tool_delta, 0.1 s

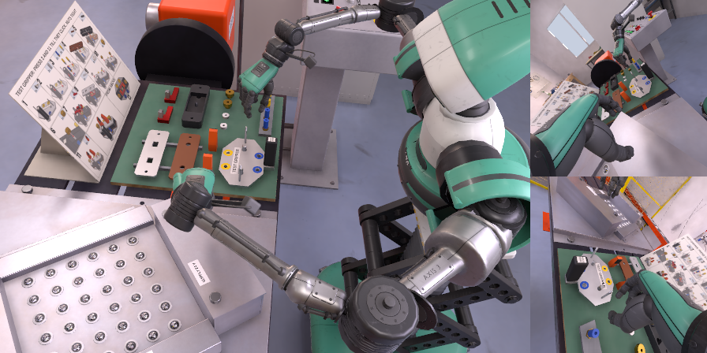R 35 838 1025, -3 100 -2, -75 -4 -66, 14, tips 15 26 124, 15 68 125, 7 42 70, -10 40 62, -22 40 56. L -67 772 637, -1 98 21, 2 21 -98, 67, tips 15 -6 125, 24 -88 126, 6 -88 125, -10 -40 66, -21 -39 59. Base. Camera 951, 5 73 68, 100 -7 0

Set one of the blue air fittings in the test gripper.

R478453501503501500501t500500500i500500500m500499502r500500502l500500501 L500500500500500500501t500500500i500500500m500500500r500500500l500500499 B500500500
